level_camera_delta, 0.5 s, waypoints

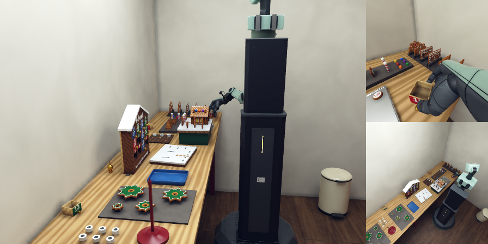R 223 674 2636, -54 82 -20, -35 0 94, 32, tips 20 21 148, 20 90 150, 8 54 76, -14 52 67. Base. Camera 1611, -1 28 96, 100 2 0

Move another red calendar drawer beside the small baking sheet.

R499507501500499500485t501515498i502485498m500499501r500500500 B500500500
